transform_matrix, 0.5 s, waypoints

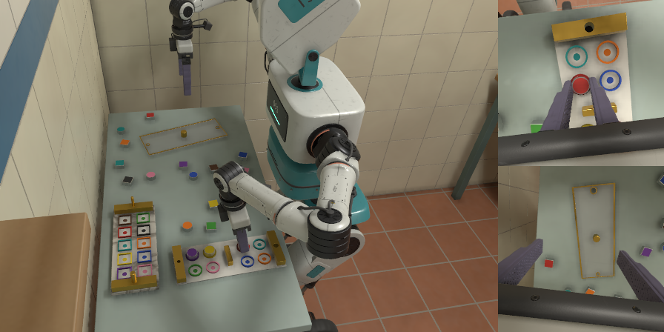R 373 -346 201, 0 0 -100, 0 100 0, 128. L 294 258 25, -17 0 -99, -2 100 0, 29. Base. Camera 515 1070 1014, -20 -74 -64, -97 23 5
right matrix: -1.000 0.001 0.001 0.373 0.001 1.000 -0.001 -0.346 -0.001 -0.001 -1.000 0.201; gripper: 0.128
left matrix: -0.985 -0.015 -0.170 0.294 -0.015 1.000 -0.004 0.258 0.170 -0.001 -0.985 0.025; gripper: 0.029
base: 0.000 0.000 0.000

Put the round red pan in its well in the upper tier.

right matrix: -1.000 0.001 0.001 0.372 0.001 1.000 0.000 -0.346 -0.001 0.000 -1.000 0.201
left matrix: -0.985 -0.016 -0.170 0.294 -0.015 1.000 -0.005 0.258 0.170 -0.002 -0.985 0.024; gripper: 0.039
